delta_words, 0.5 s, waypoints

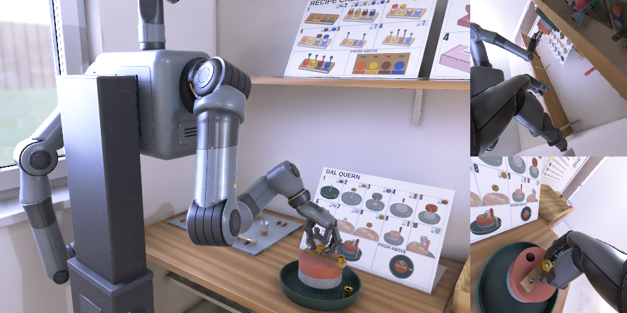R 237 483 971, 0 100 -1, 91 0 -42, 25, tips 17 26 124, 25 67 125, 6 68 123, -13 41 58. L -374 501 1178, 33 -32 89, -89 22 41, 96, tips 17 13 122, 29 -106 123, 6 -107 125, -18 -107 121. Base. Camera 614, 0 23 97, 100 0 0

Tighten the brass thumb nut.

R left 1 up 1 near 2 ccw 55 tipleft 1 open 3t499499499i500501500m500501501r500500503 L near 1i500500500m500500500 B500500500
